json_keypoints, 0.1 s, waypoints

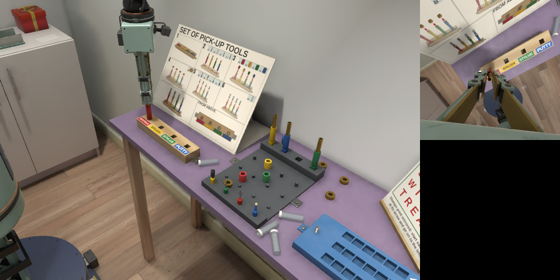R 559 -132 114, 0 0 -100, -61 -79 0, 15. Camera 74 -961 637, 54 59 -59, 74 -67 1
{"arm": {"points": [559.3, -131.6, 233.6, 570.0, -117.9, 113.6, 548.8, -145.5, 113.6]}}

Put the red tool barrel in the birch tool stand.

{"arm": {"points": [558.6, -131.0, 233.8, 571.5, -114.7, 113.8, 546.1, -147.7, 113.8]}}
